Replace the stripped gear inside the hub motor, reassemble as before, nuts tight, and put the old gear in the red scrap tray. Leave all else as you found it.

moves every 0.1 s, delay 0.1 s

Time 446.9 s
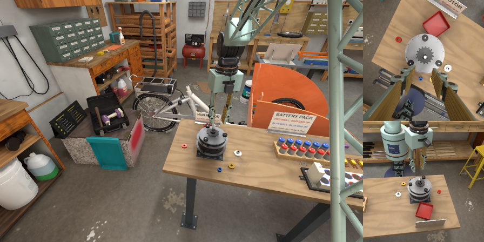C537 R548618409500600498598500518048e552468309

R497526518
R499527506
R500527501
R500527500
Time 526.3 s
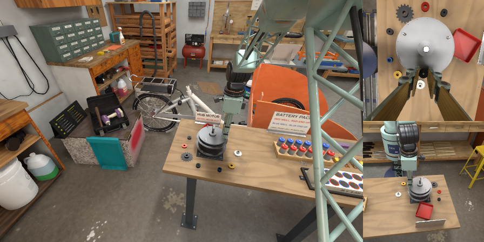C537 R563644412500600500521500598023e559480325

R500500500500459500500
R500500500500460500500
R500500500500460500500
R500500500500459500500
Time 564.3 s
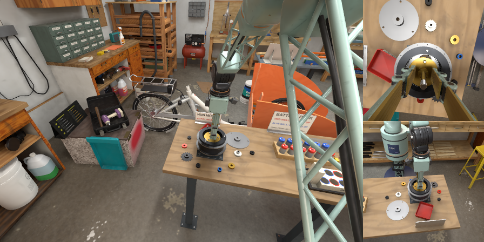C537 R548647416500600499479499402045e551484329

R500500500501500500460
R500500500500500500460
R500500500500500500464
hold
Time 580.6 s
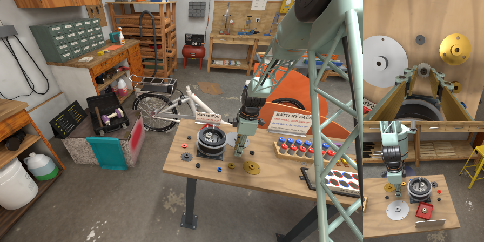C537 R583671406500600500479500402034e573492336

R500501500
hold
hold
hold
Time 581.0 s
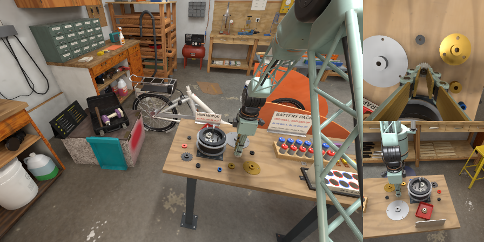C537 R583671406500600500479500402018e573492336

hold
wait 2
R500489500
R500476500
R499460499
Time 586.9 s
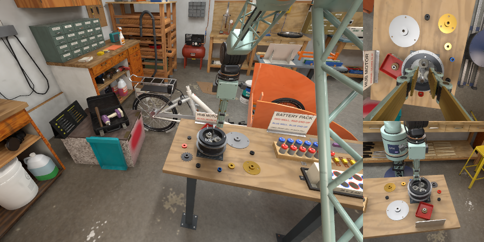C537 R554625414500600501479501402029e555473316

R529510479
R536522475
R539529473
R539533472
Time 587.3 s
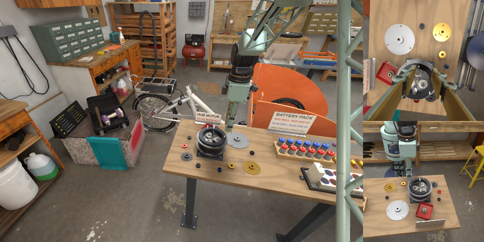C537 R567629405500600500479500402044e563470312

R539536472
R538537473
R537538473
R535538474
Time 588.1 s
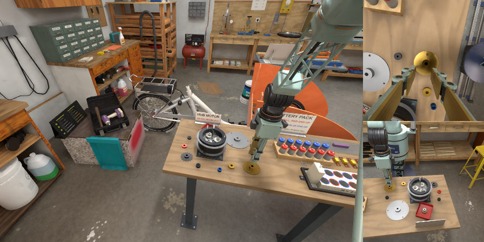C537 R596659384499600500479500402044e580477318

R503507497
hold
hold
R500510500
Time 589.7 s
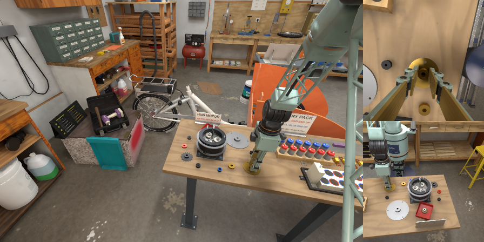C537 R598673382500600500479500402029e584485327

hold
hold
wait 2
R500485500
R499469501
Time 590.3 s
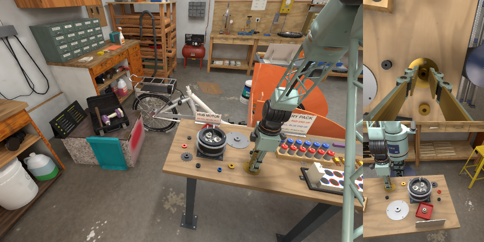C537 R598673382500600500478500402029e584485326

R493454505
R485450510
R475448515
R469450521
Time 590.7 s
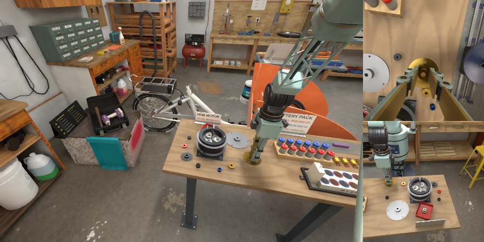C537 R594653385500600500478500402029e579476317

R463455525
R460459527
R458462528
R456465529
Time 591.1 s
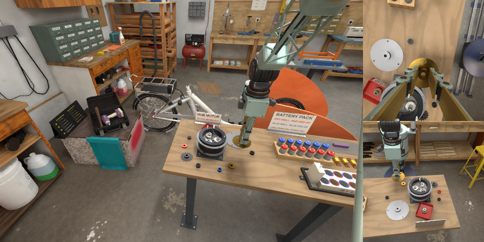C537 R578634395501600499478500402029e568469310

R454469531
R453473532
R454483531
R458493527
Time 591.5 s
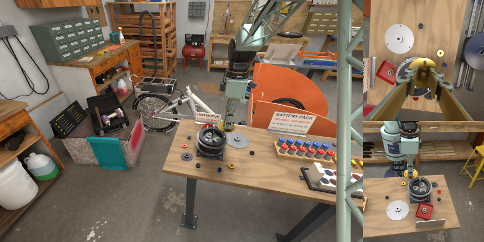C537 R558621409501600499478499402029e558469311

R471506519
R485513510
R495512505
hold
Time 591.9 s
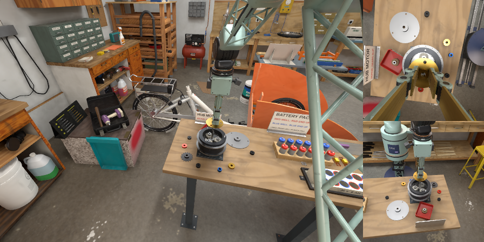C537 R547623415501600499479499402029e551474317

hold
hold
R500502500
R500505500
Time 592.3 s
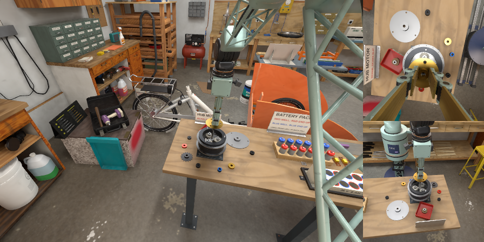C537 R547624416500600500478500402029e551474317

R500509500
R500510500
R500506499
hold
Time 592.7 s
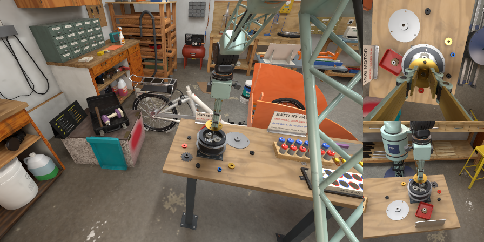C537 R547627416500600500479500402029e551475319

hold
hold
R500511500
R500522500
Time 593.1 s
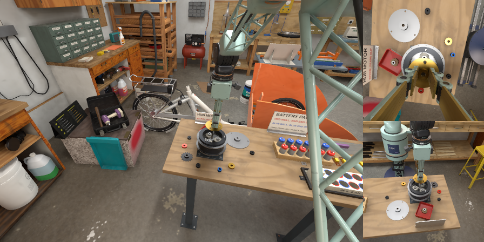C537 R547629416500600500479500402029e551476320

R500530501
R500529500
R500528500
R500524500
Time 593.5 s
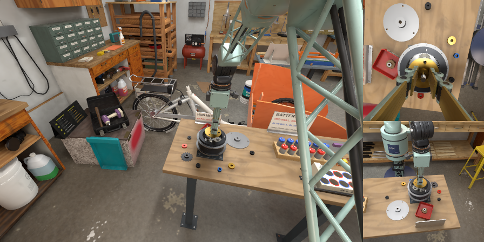C537 R547640416500600499479499402029e551480324

R500515499
R500510500
R500507499
R500507500
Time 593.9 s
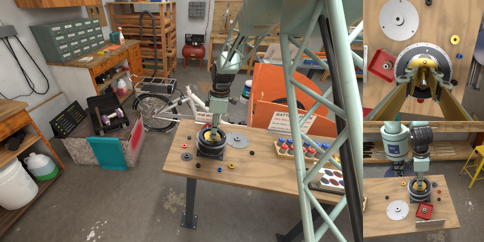C537 R547647416500600500479500402029e551483328

R500504500
hold
hold
R500501500500500500511
hold
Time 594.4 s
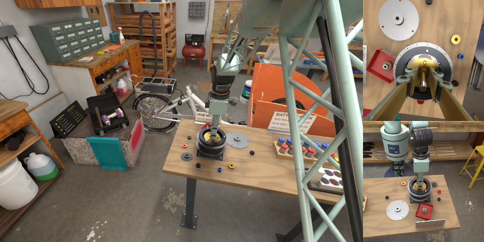C537 R547648416500600500479500402029e551484329

hold
hold
R500493500
R500481500
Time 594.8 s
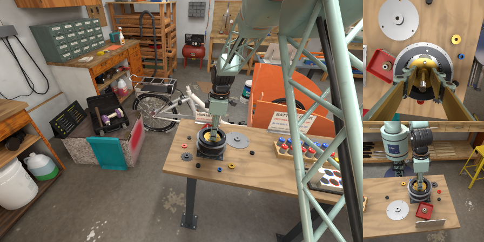C537 R547649416500600500479500402040e551484329

R500467500
R500459500
R500458500
R500460499
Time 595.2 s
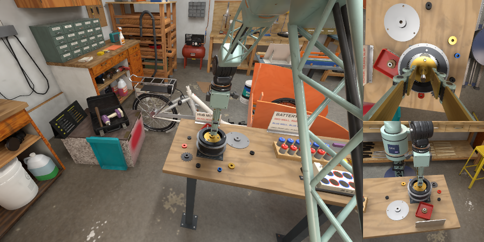C537 R547636416500600501479501402040e551478322

R506469503499491500518
R515481507499477500500
R527494513499467500500
R537503517499465500500
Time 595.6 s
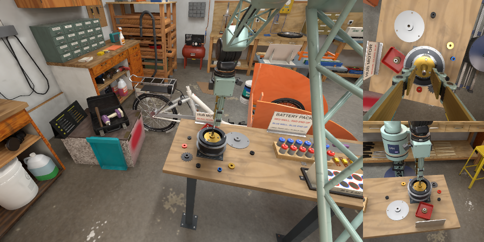C537 R550623417500600501494501400048e553474317

R545511520499465500500
R547518521500465500500
R546523521501465499500
R544529520501465499500
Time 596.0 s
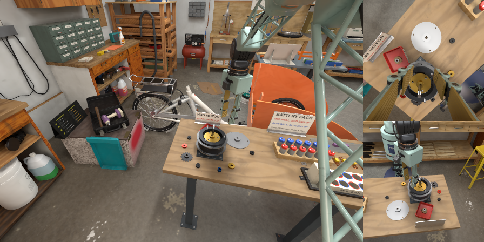C537 R568626425499600499546500411058e562480325

R541536519501465499500
R535543516501465499500
R529548513502464499500
R520550509502463499500
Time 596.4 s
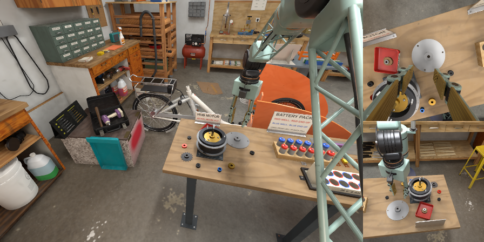C537 R585641433498600498585500447058e573492336

R513546506502463499500
R505536503502463498500
R502524501502467498500
R499510500502480499500
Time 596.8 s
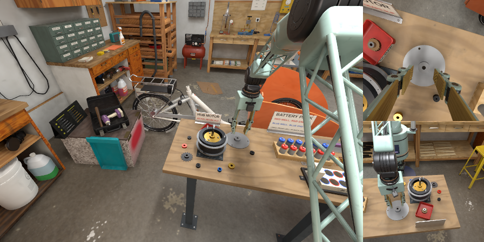C537 R592660435499600498600501500058e577504344

R499503500
hold
hold
R500511500
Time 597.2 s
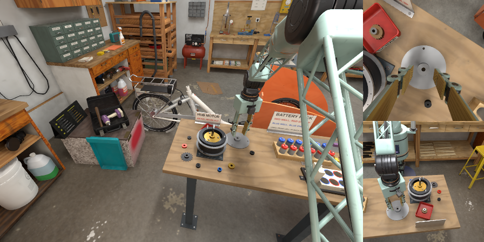C537 R592663436500600500598500517058e577504345

R500520500
R500524500
R500519499
R500511500
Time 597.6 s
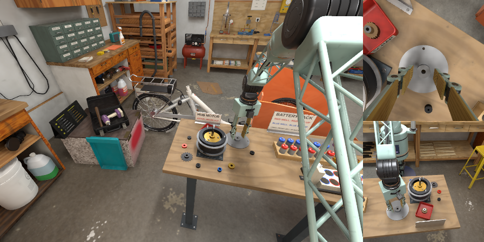C537 R592670435500600499599500517058e577508347

R500506500
hold
R500500500500500500460
R500500500500500500460
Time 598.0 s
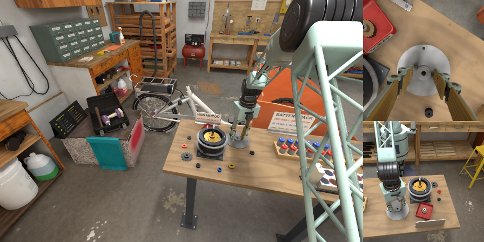C537 R592673435500600500599500517058e577510349

R500500500500500500460
R500500500500500500460
R500500500500500500460
hold
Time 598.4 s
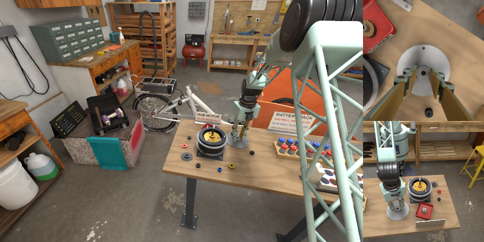C537 R592673435500600500599500517036e577509349

hold
hold
R500487500
R500471500
R499452500
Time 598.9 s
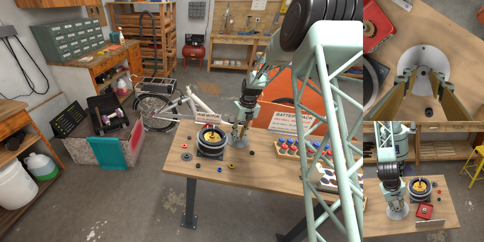C537 R592669435500600500599500517036e577506346

R498443500
R496438498
R492437496
R484439494
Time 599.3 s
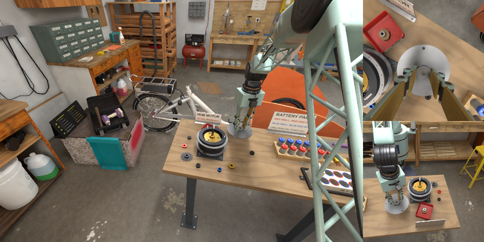C537 R591649435500600500599500517036e575496339

R476443490
R465453485
R455464480
R447476477
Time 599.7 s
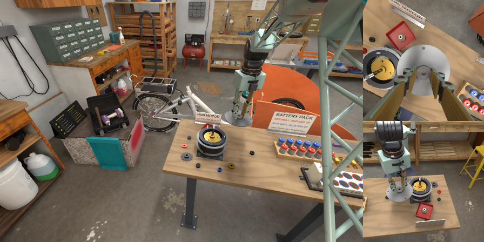C537 R579623430500600501599499517036e566480324

R444486476
R444497476
R448505477
R463512483
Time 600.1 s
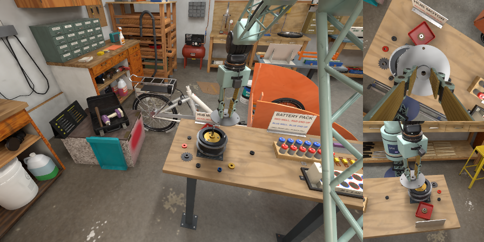C537 R558618421501600501599499517036e556474318

R478514490
R490510496
hold
hold
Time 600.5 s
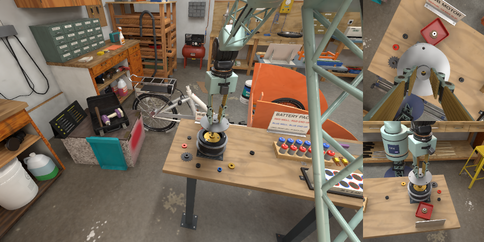C537 R546623416501600500599499517036e551474317

hold
R500502500
R500505499
R500508500
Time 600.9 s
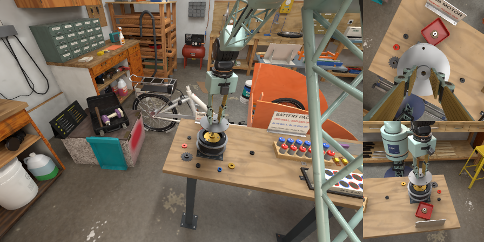C537 R547623416500600500599500517036e551474317

R500509500
R500506500
hold
hold
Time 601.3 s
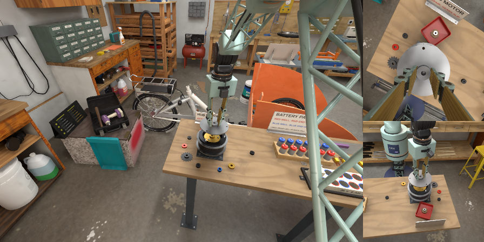C537 R547627416500600500599500517036e551475319

hold
R500510500
R500521500
R500527501
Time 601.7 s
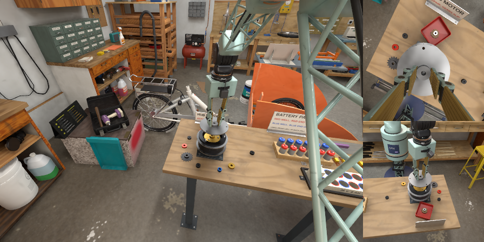C537 R547628416500600500599500517036e551476320

R500523499
R500518499
R500513500
R500505500
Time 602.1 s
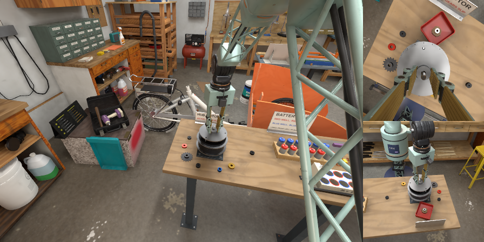C537 R547639415500600499599500517036e551480324

hold
hold
R500499500
R500500500
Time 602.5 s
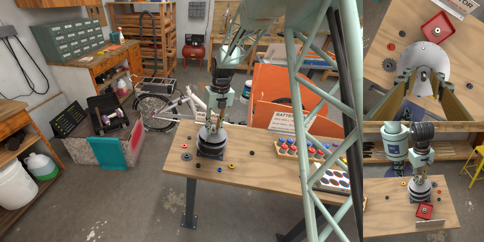C537 R547641416500600500599500517036e551481325

R500503500
R500507500
R500508500
R500507500
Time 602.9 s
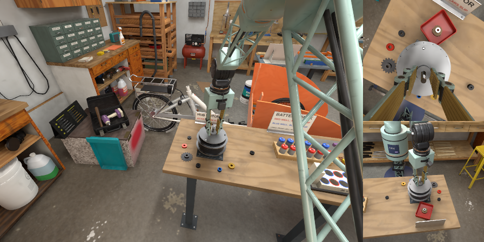C537 R547643416500600500599500517036e551481326

hold
R500501500
hold
hold
R500501500500500500518
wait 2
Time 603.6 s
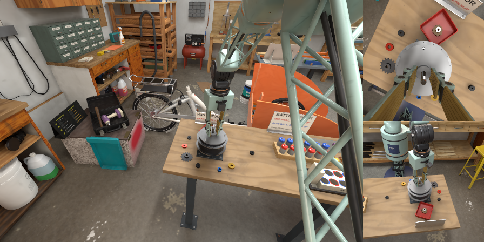C537 R547644416500600500599500517037e550482327

hold
hold
R500500500
R500495500
R500486500
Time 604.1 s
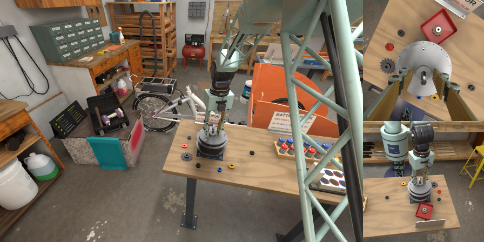C537 R547644416500600500599500517055e550482327

R500475500
R500469500
R500465500
R500464500
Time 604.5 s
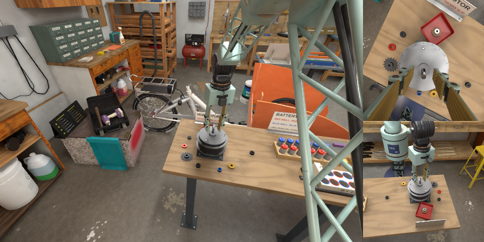C537 R547635416500600500599500517055e551478322

R497467503500500500487
R491472507
R480478515
R467483524
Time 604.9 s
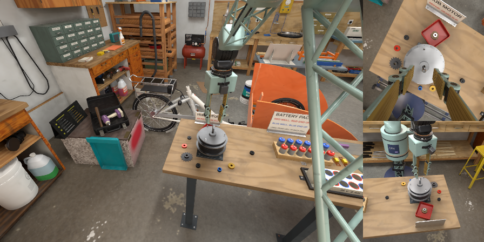C537 R545621417500600501599500517054e550473317

R457491532
R453501535
R456515533
R463531527
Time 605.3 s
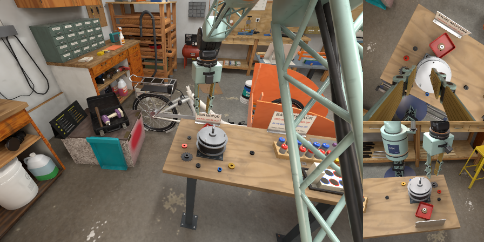C537 R526617431501600499599499517042e539484327

R474545519
R484556512
R491561507
R496562504
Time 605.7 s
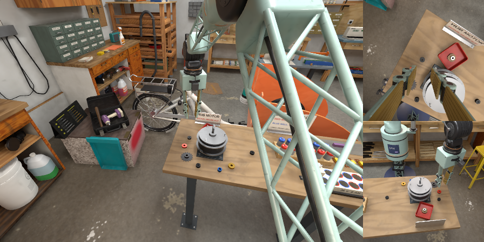C537 R517633438501600498599499517042e534493336

R498557501
R499550500
R500539499
R500526499
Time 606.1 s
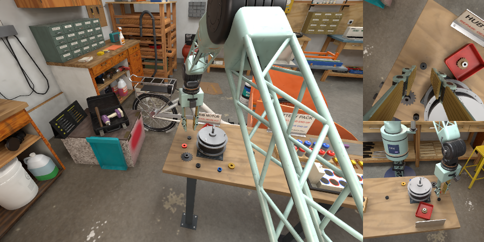C537 R516657439500600499599500517042e532504345

R500513500
R500505500
R500501500
hold
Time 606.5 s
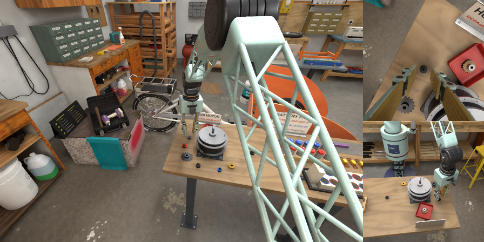C537 R516664439500600500599500517042e532507347

hold
R500510500
R500520500500499500500
R500524500
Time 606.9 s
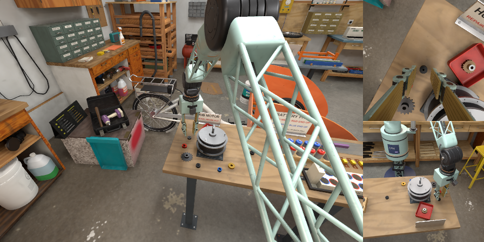C537 R516665439500600500599500517042e532508348

R500520500
R500511500
R500506500
hold
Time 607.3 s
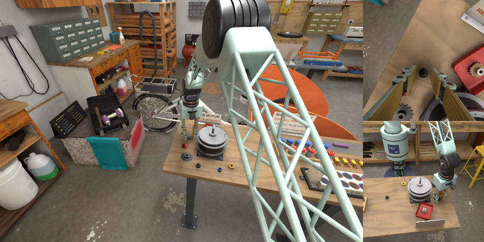C537 R516674439500600500598500518041e532513350

hold
hold
R500500500500500500460
R500500500500500500460
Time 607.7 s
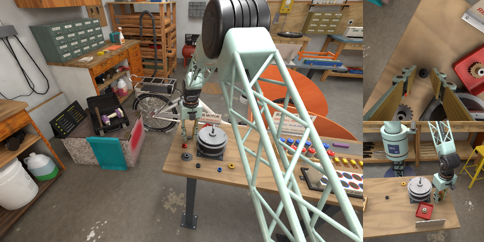C537 R516674439500600500598500518041e532513350

R500500500500500500460
R500500500500500500462
R500500500
hold
